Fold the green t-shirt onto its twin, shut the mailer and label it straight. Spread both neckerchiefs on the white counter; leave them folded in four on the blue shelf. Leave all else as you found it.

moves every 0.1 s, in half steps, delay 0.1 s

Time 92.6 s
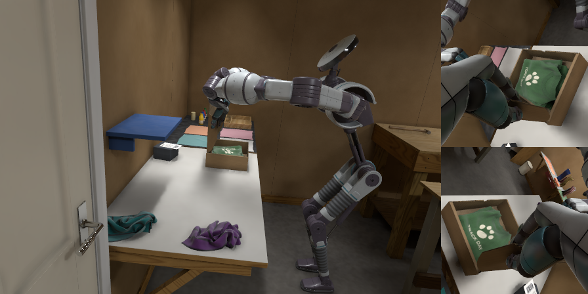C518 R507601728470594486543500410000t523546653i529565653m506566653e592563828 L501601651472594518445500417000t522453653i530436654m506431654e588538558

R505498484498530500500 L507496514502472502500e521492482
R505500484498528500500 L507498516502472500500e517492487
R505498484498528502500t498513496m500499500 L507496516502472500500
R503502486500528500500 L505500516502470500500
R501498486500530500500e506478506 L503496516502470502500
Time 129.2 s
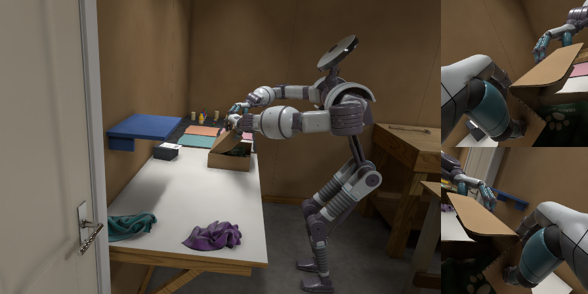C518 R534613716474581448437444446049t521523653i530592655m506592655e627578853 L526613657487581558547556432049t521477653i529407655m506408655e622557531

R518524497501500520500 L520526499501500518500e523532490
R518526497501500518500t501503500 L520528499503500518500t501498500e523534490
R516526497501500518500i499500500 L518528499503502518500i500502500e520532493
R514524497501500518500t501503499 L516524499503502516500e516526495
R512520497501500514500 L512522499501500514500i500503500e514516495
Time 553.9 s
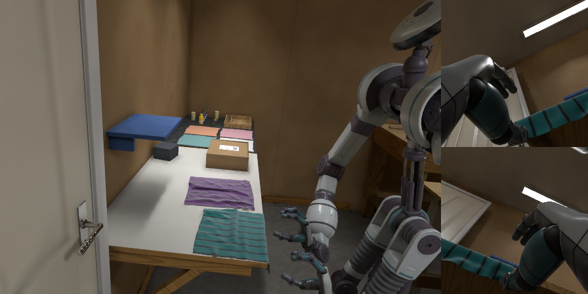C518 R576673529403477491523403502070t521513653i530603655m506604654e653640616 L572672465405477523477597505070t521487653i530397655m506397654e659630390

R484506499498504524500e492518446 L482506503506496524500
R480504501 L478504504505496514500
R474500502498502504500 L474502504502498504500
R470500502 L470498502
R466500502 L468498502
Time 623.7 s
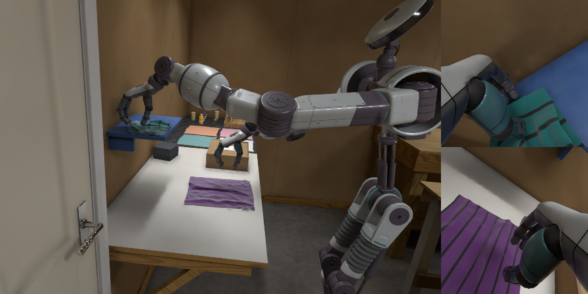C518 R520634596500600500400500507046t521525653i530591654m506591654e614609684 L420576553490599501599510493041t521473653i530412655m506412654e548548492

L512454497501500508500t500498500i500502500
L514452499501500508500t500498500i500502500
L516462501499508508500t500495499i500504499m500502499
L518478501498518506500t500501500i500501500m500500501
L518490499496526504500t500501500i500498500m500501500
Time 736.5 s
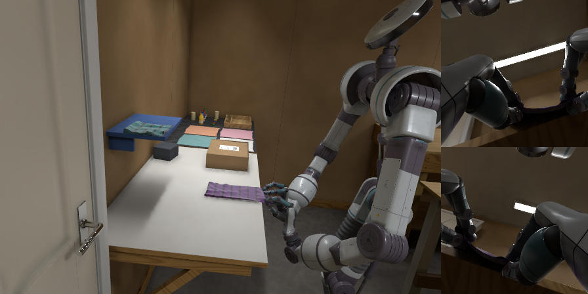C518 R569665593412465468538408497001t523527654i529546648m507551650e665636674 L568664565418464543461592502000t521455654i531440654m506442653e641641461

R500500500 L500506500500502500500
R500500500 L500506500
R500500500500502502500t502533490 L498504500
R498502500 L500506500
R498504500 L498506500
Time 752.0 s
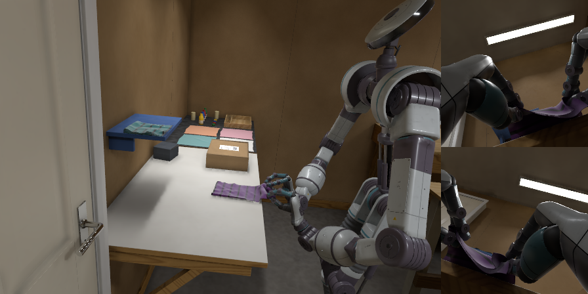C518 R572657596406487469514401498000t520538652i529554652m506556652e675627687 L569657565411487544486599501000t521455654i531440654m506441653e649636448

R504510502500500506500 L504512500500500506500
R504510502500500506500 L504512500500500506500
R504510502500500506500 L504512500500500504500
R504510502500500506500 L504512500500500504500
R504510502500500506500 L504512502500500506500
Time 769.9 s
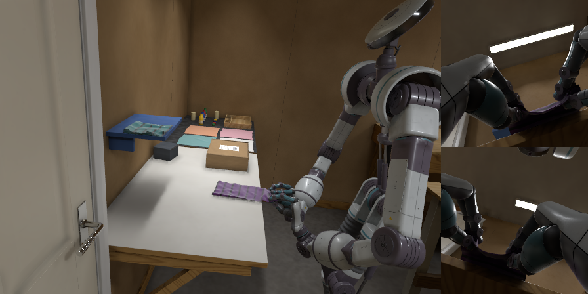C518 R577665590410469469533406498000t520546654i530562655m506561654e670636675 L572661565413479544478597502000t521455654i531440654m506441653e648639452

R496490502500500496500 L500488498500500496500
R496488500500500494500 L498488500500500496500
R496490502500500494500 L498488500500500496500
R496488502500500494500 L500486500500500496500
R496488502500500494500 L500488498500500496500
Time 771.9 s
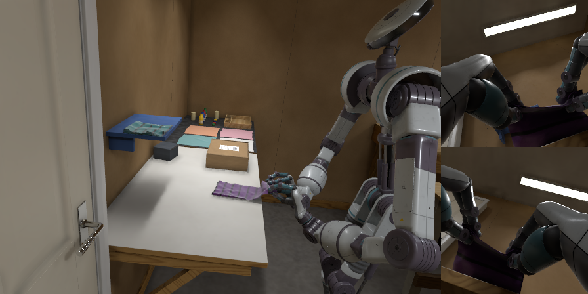C518 R572654591405489469512401499000t520547654i530562655m506561654e676628687 L570649565410495544495600500000t521455654i531440654m506441654e652634443

R496488502500500494500 L496490500
R498488500500500494500 L496490500500500496500
R498488500500500494500 L496490500500500494500
R498486500500500494500 L496490500
R496486500500500494500 L498490500500500496500
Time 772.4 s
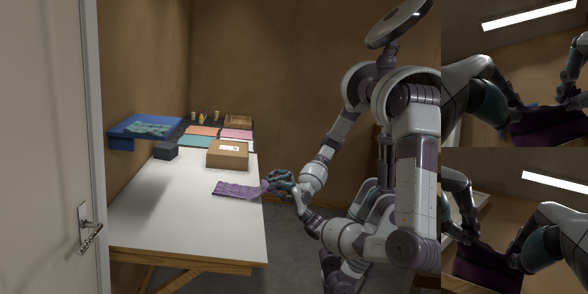C518 R572651591405495469506400499000t520547654i530562655m506561654e677625690 L569647565410500544500600500000t521455654i531439654m506441654e653633441

R496488502 L496490500500500496500
R498488500500500496500 L496490500500500494500
R498488500500500494500 L496490500
R496486500500500494500 L496490500500500496500
R496488502500500494500 L496490500500500496500
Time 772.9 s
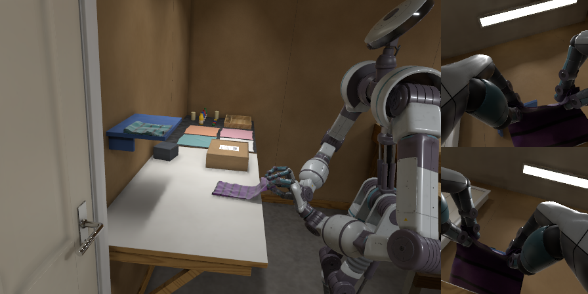C518 R571648592405499469501400500000t520547654i530562655m506561654e678623692 L568645565410503544503600500000t521455654i531439654m506441654e653632440

R498488500500500494500 L496490500500500494500
R498488500500500494500 L498490500
R496488500500500496500 L496490500500500496500
R496488502500500496500 L496490500500500496500
R496488502500500494500 L496490500500500496500
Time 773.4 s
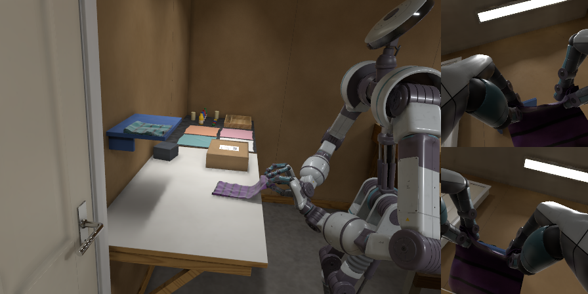C518 R570645592405504469496400500000t520547654i530562655m506561654e679621694 L567642565411507544508600499000t521455653i531439654m506441654e654631439

R496488500500500494500 L496490500500500496500
R496488500500500494500 L496490500500500496500
R496490500 L496490500500500496500
R496488500500500496500 L496490500500500496500
R494488500500500494500 L496490500500500496500
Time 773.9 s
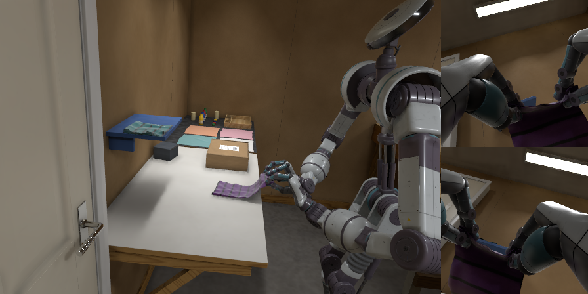C518 R569642592405508469491400500000t520547654i530562655m506561654e679620696 L566640566411511544511599499000t521455653i531439654m506441654e654630438

R494488502500500494500 L496490500502500496500
R496488500500500496500 L496490500502500496500
R496488500500500496500 L494492500500500496500
R494488500500500496500 L494492500500500496500
R492488503500500496500 L494490500500500496500
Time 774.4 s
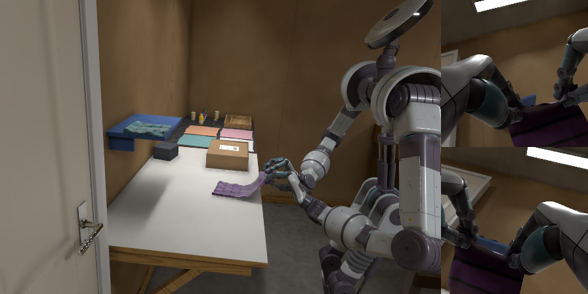C518 R567639592406513469487401500000t520547654i530562655m506561654e680618698 L565637566411514544515599499000t521455653i531439654m506441654e654630437

R494490502500500496500 L496490500500500496500
R494490500500500494500 L496490500500500496500
R494490500 L494492500500500496500
R494488500500500496500 L494490500500500496500
R494488500500500496500 L494490500500500496500
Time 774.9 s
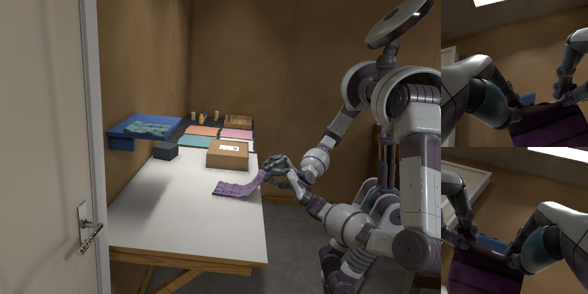C518 R566636592406516469483401501000t520547654i530562655m506561654e680616699 L563635566412517544519598499000t521454653i531439654m506441654e654629436

R494488500500500496500 L494492500
R494488502500500496500 L494492500500500496500
R492490503500500496500t505532487 L494492500
R492490501500500496500 L496492500500500496500
R494490500500500494500 L496492500
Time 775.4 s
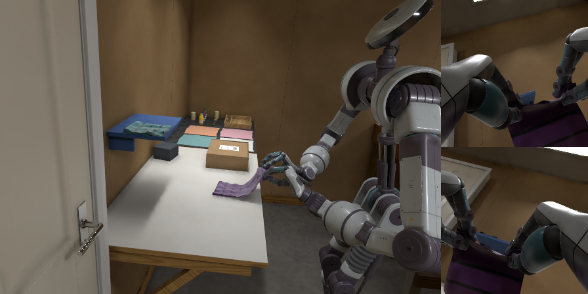C518 R564634593407520469479402501000t520547654i530562655m506561654e679615700 L562633566413520544522598499000t521454653i531439654m506441654e654629436

R494488500 L494490500500500496500
R494490500500500496500 L494490500
R492490501500500496500 L494492500500500496500
R494490502500500496500 L494492500
R494490502 L496494500500500498500
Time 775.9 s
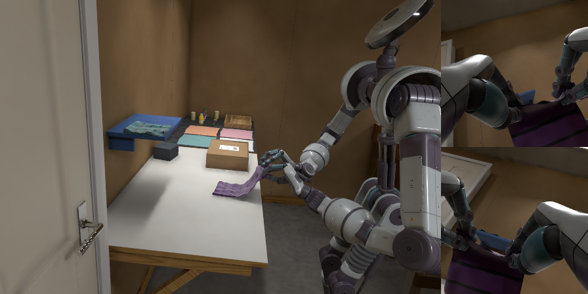C518 R562631593408524469475403501000t520547654i530562655m506561654e679614701 L560631566413523544525597498000t521454653i531439654m506441654e654629436

R498496500500500498500 L498496500
hold
hold
hold
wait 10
R496494500500500498500 L496494500500500496500
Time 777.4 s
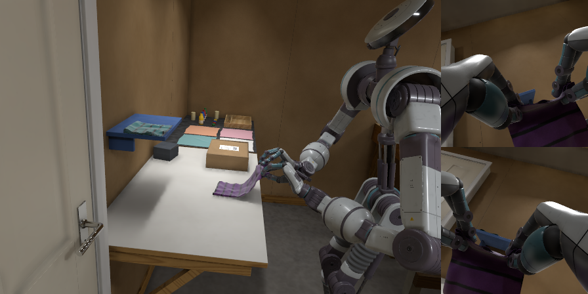C518 R562630593408524469474403501000t520547654i530562655m506561654e679614702 L560630566413523544525597498000t521454653i531439654m506441654e654629436

R492486501500500496500 L492488501500500494500
R488480503500500494500 L488480501500498494500
R486478503499502492500 L486478501499498492500
R484474503499502490500 L484474501499500490500
R482470503497500490500 L480472499499500490500
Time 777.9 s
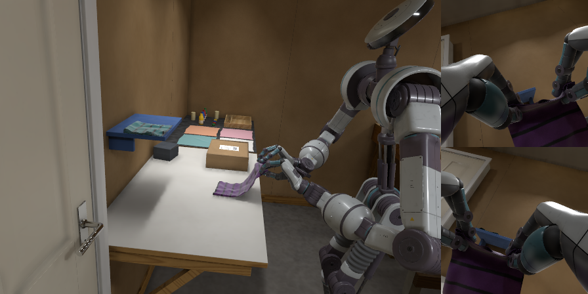C518 R559627593409528469470405502000t520547654i530562655m506561654e679613703 L558627567414528544530595498000t521454653i531439654m506441654e654629436

R478466504499500488500 L476466500499500488500
R476464504499500486500 L474464502499500486500
R474460504499500486500 L470460502499500484500
R470458506499502486500 L468460502499500484500
R466454507499502484500 L464454501499500482500e456494503
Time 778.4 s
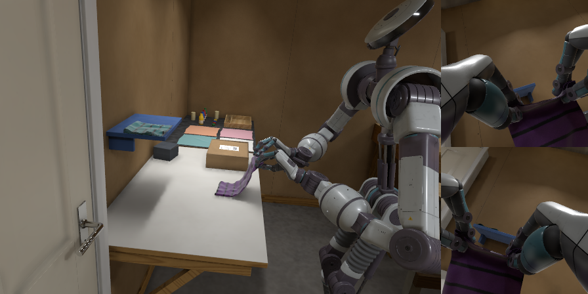C518 R554619594413538468459409503000t520547654i530562655m506561655e676611705 L552619567418538544541591497000t521454653i531439654m506441654e651629437

R462452505499500482500 L462454501497498482500e444490502
R458450505499500482500 L458450503497498482500e434488505
R456450507499500484500 L454452503499500484500e430486505
R454452507499500486500 L452452504499500486500e426482505
R452454508499500488500 L450454504499500486500e426478507
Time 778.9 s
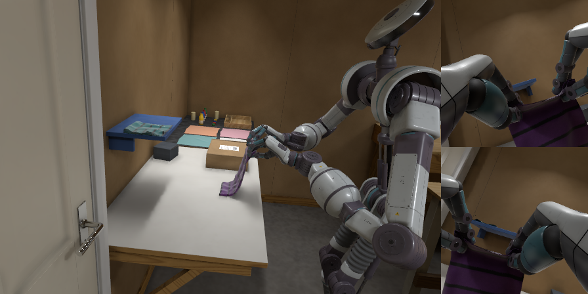C518 R544607595419550468446416504000t520547654i530562655m506561655e665607707 L542607568425550543554584496000t521454653i531439654m506441654e637627438

R448454508499500488500 L448452504499500488500e426476509
R446456508499502488500 L446456504499500488500e426474509
R446456508501502488500 L446458504499500488500e426472509
R446456508501500488500 L446456502499500488500e427468511
R448456508499500486500 L446456502499500488500e429466511
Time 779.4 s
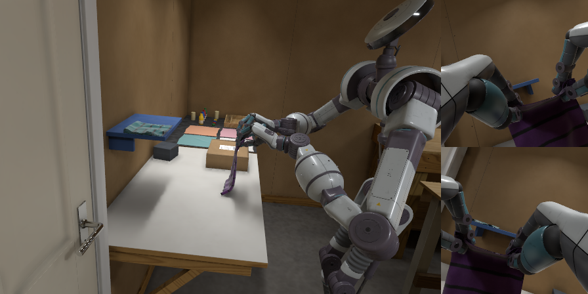C518 R531595596425558468438422505000t520547654i530562655m506561655e649600709 L529596570431558543563578496000t521454653i531439654m506441654e618621441

R448454508499500488500 L446454502499500488500e433464513
R450452508499500490500 L448452502499500490500e437462515
R452452508499500492500 L452452504499500492500e441464514
R454452507 L454454503498500494500e447468514
R454450507 L454450501e451468514
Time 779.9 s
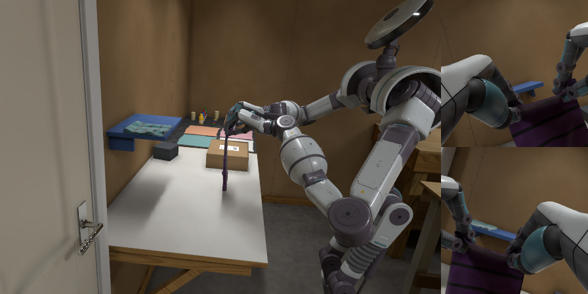C518 R518584598431565467430429505000t520548654i530562655m506561655e635592710 L516584571437565542570571495000t521454653i531439654m506441654e601613444

R456450507 L456448501500498500500e455468513
R460454505 L458454501
R474468504 L474470500
L490488499500500500500
hold
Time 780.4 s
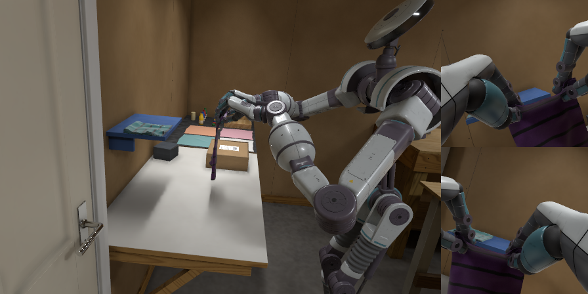C518 R508573599432565467430429505000t520548654i530562655m506561655e625586709 L506573572437566542571570495000t521454653i531439654m506441654e591606448

L500498498
R496496502 L496496498
R480480505 L480480499
R466460507 L466462501
R458448507 L458450503
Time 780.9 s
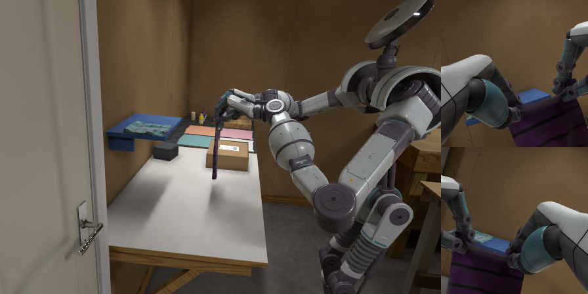C518 R507571599431565467430429505000t520548654i530562655m506561655e624586709 L504571572437566542571571495000t521454653i531439654m506441654e590605448

R458448505 L456448501e459462511
R460446507 L458444501e459460511
R462444505 L462444501e463462513
R462442507 L462444501e465464515
R462444507 L462446501e467462512
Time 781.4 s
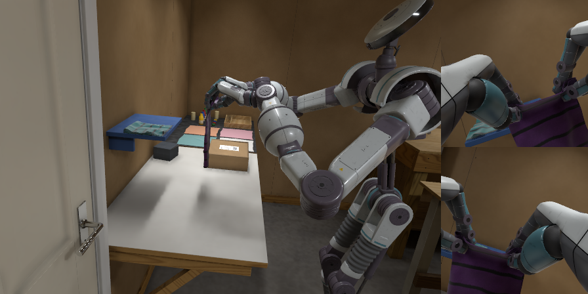C518 R496557600432565467430429505000t520548654i530562655m506561655e614580706 L494558573437566542571570495000t521454653i531439654m506441654e580596452

R462446507 L462446501
R464444505 L462444499
R466446505e467464492 L466446501
R468446504 L468446500
R472450504 L470450500
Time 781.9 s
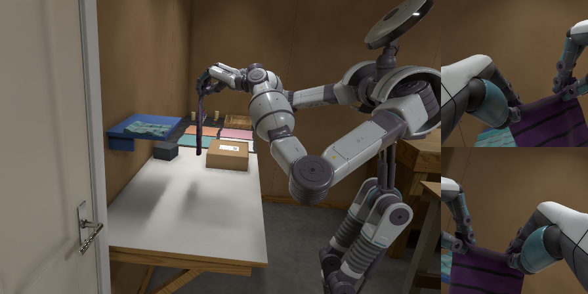C518 R487543601432565467430429505000t520548654i530562655m506561655e605572704 L485544574438566542571570495000t521454653i531439654m506441654e571587456

R474452504 L472452498
R476456504 L474458498e480466507
R478460506 L478460500
R480464503 L480464499
R482468503 L482468499
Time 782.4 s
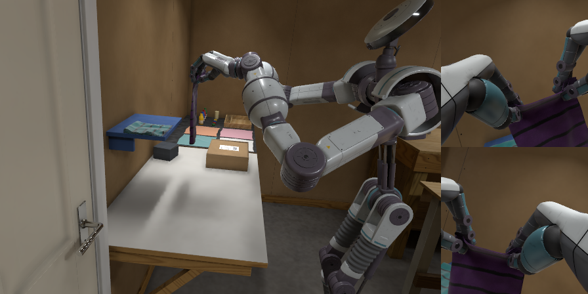C518 R480531601432565467430429505000t520548654i530562655m506561655e599565701 L478532574437566542571571495000t521454653i531439654m506441654e565579459

R486470503 L484472497
R488476505 L486476499
R490480503 L490480499
R492482503 L492482499
R494490502
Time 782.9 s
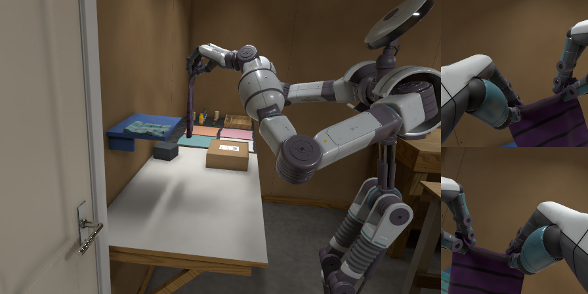C518 R477525601431565467430429505000t520548654i530562655m506561655e595562699 L474525574437566542571571495000t521454653i531439654m506441654e562574462

L496498498
hold
hold
L500500498
hold
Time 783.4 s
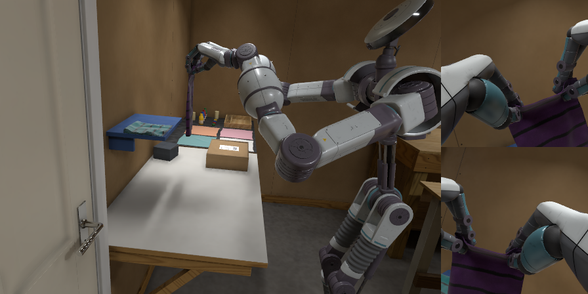C518 R476523601431565467430429505000t520548654i530562655m506561655e595561699 L473524574437566542571571495000t521454653i531439654m506441654e562574462

hold
hold
hold
hold
hold
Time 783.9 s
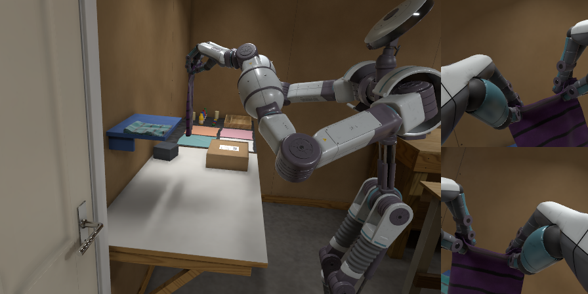C518 R476523601431565467430429505000t520548654i530562655m506561655e595561699 L474524574437566542571571495000t521454653i531439654m506441654e562574462

hold
R496500504 L496498498
R492498505 L492496499
R486498503500500498500 L486494501
R482496503e494486496 L484492501
R480496503 L482488501
R480494503 L482486501
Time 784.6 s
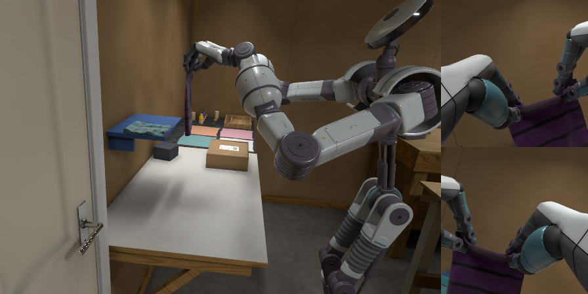C518 R473523602432565467429429505000t520548654i530562655m506561655e594560698 L471522575437566542571571495000t521454653i531439654m506441654e561573463

R480498503 L482490503
R480496503 L480490503
R480494503 L482488503
R482496501 L482490503e492484503
R486496501 L486492501e494484500
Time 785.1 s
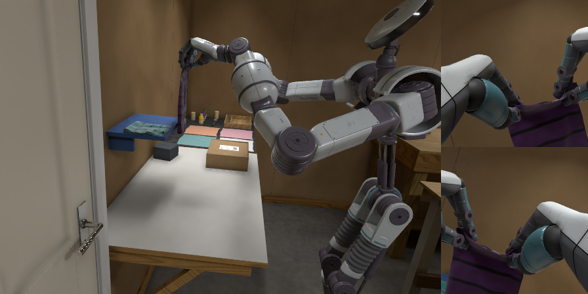C518 R468521603432566467429429505000t520548654i530562655m506561655e591558696 L466519576437566542571571495000t521454653i531439654m506441654e559570466

R490496501502500500500 L492494501e496492502
L496496500e498498504
Le498500502
hold
hold
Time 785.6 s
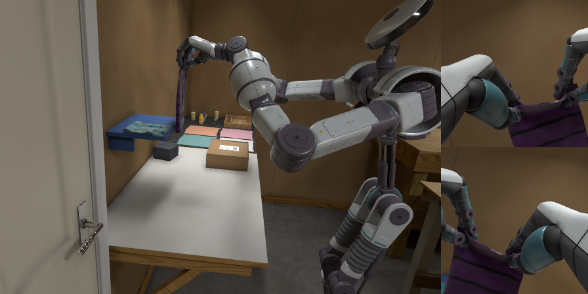C518 R466521603432566468429429505000t520548654i530562655m506561655e590558696 L464518576437566542571571495000t521454653i531439654m506441654e558568466

hold
hold
hold
hold
hold
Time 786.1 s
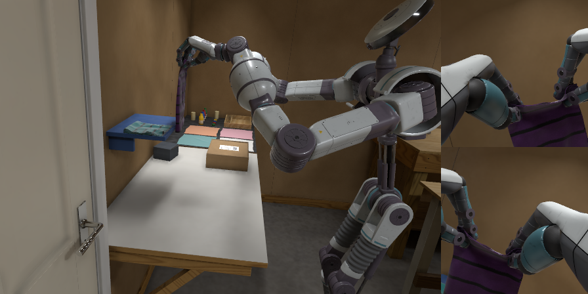C518 R466521603432566468429429505000t520548654i530562655m506561655e590558696 L464518576437566542571571495000t521454653i531439654m506441654e558568466

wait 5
R496500500 L498500500
R494500498 L494500500
R490502499 L490500501
R486502499 L486500501
R482500501 L484500501
R482500499 L482500501
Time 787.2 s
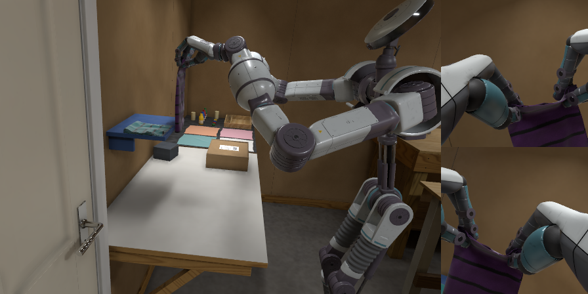C518 R464521602432566468429429505000t520548654i530562655m506561655e589558695 L462518576437566542571571495000t521454653i531439654m506441654e558568467

R480500499 L480500499
R478502500 L480500499
R478500500498500500500 L478500502
R480502499e493494492 L478500502
R480502501 L480500501500502500500
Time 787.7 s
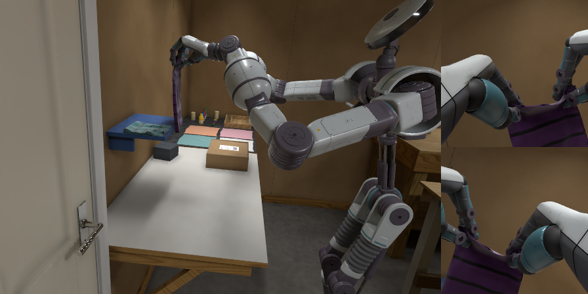C518 R459521602432566467429430505000t520548654i530562655m506561655e587558692 L457518576437566542571571495000t521454653i531439654m506441654e557567469

R480500501 L480498501
R480504501 L480502501
R480504499 L480504501
R480504501 L482504501
R482508501 L482508501
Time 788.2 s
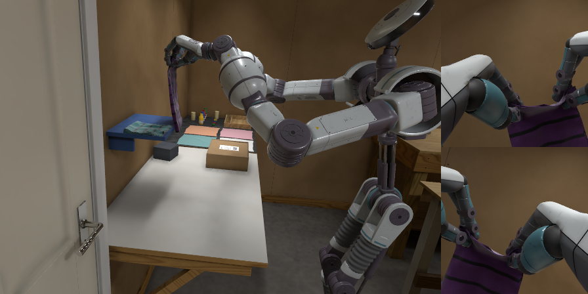C518 R454522603432566467429430505000t520548654i530562655m506561655e585557690 L452518577438566542571571495000t521454653i531439654m506441654e556565471

R482510503 L482510499
R482512501 L482512501
R482512501 L482514501
R484514501 L484514501
R486512501 L488512501
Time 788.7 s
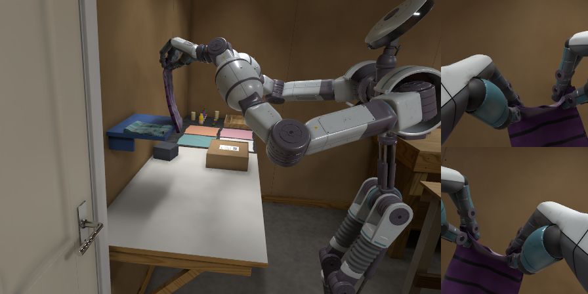C518 R449524603432566467429430505000t520548654i530562655m506561655e583558688 L447521577438566542571571495000t521454653i531439654m506441654e556566473

R490508499 L490510501
R492506501 L492508501
R494506500 L494506500
R496504500
hold
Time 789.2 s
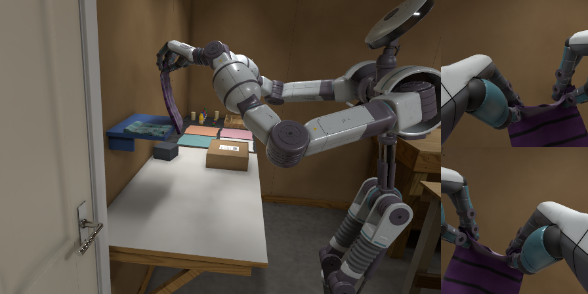C518 R446527603432566467429430505000t520548654i530562655m506561655e582559686 L444523577437566542570571495000t521454653i531439654m506441654e556567473

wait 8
L500500500
hold
R498500500 L498500500
R494500500 L494500500
R490500501500500502500 L490500501
R486500501 L486502501
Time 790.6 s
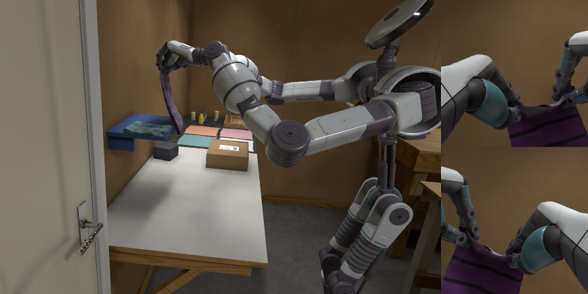C518 R445527603432566467429430505000t520548654i530562655m506561655e582559686 L444523577437565542570571495000t521454653i531439654m506441654e556567474

R482500503500500502500 L482502501498500502500e494492504
R480498503 L482500503e494492504
R480498501500500502500 L482500501500498502500e496494506
R480498501 L482500501
R482498501500500502500 L482500501500500502500
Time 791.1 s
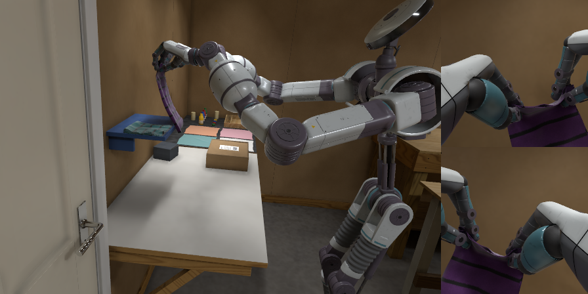C518 R441527604431565467430428505000t520548654i530562655m506561655e580558684 L439524578437565542570571495000t521454653i531439654m506441654e554566475

R482500501500500504500 L482502503500500502500
R482500503e494494494 L484502501500500502500
R486500503 L488498503
R492498503 L492498501500500502500
hold
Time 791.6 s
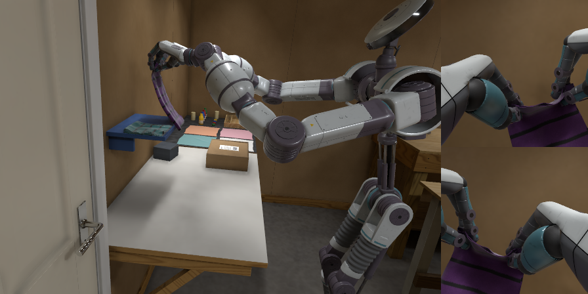C518 R436526604430563467432427505000t520548654i530562655m506561655e578557682 L435524578436564542569572495000t521454653i531439654m506441654e554565477

hold
hold
hold
hold
R496500498 L496500500
R494500498 L492500501
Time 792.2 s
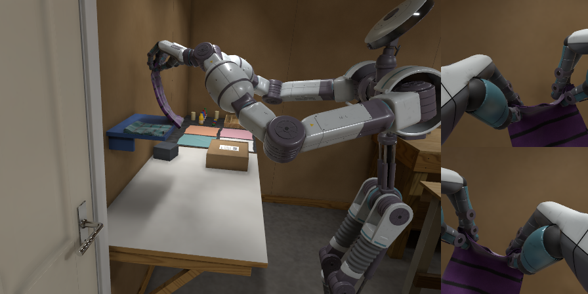C518 R436527604430563467432427505000t520548654i530562655m506561655e578557682 L434524578435564542568573495000t521454653i531439654m506441654e554565478

R490500499502500502500 L488500499500500502500
R488500499 L486502499
R486502499 L484500497
R486500499 L484498499
R486500499 L484500499502500502500
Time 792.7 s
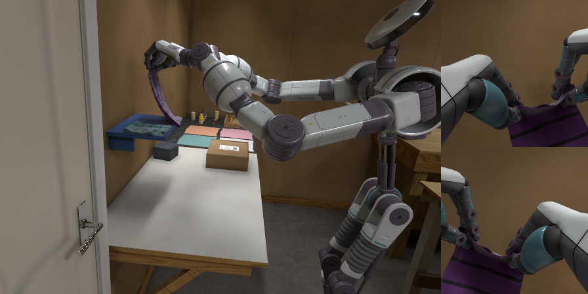C518 R433527604429563468432426504000t520548654i530562655m506561655e577557680 L431523578435563542568573495000t521454653i531439654m506441654e553564479

R488500499500500502500 L486502499
R490502499 L488500499500500502500
R492502499 L492498499
L496500500
hold
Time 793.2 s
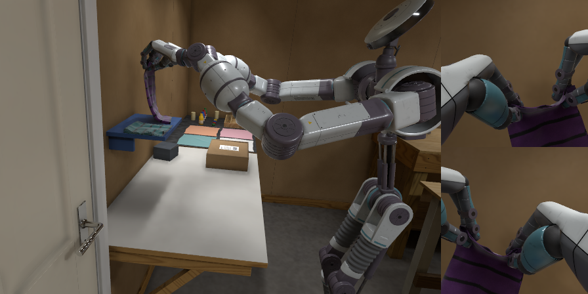C518 R430527604429562468433426504000t520548654i530562655m506561655e576556678 L428523578434562542567574495000t521454653i531439654m506441654e553563481

hold
L500500500
hold
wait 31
R502498500 L502498500
R506496500 L506498500
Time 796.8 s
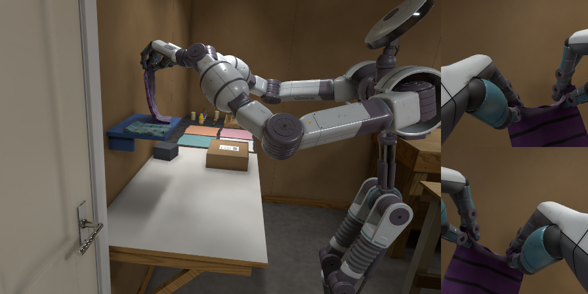C518 R430527604429562468433426504000t520548654i530562655m506561655e576557678 L428523578434562542567574495000t521454653i531439654m506441654e553563481

R512496499 L510496499
R514496499 L514496499500500498500
R516494499498500498500 L516494499
R518490499 L518492499500500498500
R522490498500500498500 L520492499
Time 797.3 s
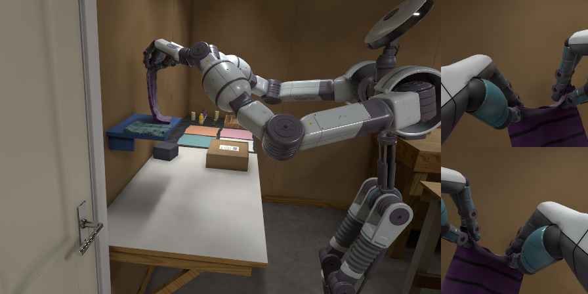C518 R433526603429563467433426505000t520548654i530562655m506561655e577557679 L431522578434563542567574495000t521454653i531439654m506441654e553564479

R524490498500500498500 L522490498500500498500
R524488500 L524488498500502496500e501492484
R524488498500500498500 L524488498e501490484
R524490498500500496500 L522488498500500498500e501492488
R524486498 L522486498500500498500
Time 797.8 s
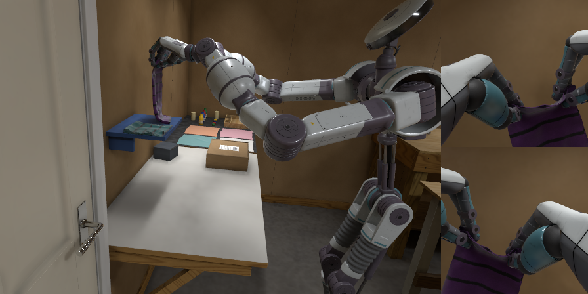C518 R439523603430564467432427505000t520548654i530562655m506561655e578557682 L437520577436564543569572495000t521454653i531439654m506441654e554563476

R522486500 L522486498
R522486498500500498500e507488512 L520486501500500498500
R522484498e507486512 L520484501
R522482498e507488512 L520480499500500498500
R522486500500500498500 L520484499
